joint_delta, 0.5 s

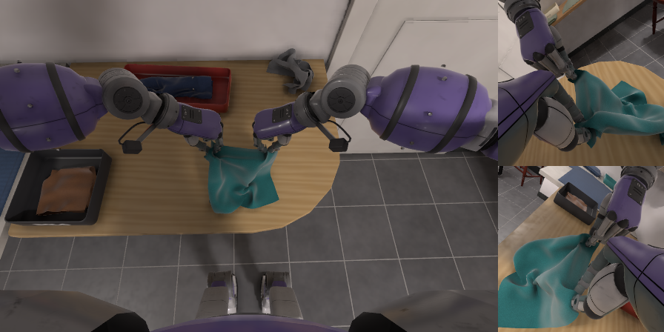R joints 62 46 -79 108 78 -45 -32, 356 -42 139, 1 5 -100, 9 99 5, 0, tips 15 38 123, 17 53 124, 7 45 62, -10 43 56. L joints 69 53 -88 109 86 -38 -39, 355 88 138, 1 -5 -100, -11 99 -5, 0, tips 14 -40 124, 16 -55 125, 7 -45 62, -10 -44 56. Torso joints 517. Base. Head 0 66. Camera 89 0 639, 41 0 -91, 0 -100 0

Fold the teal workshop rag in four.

R486449495390487538427500t502513495i502486494m500500501r500500500 L476444502392495534429500t503484494i503516493m500501500r500500500 B500500500 E500499
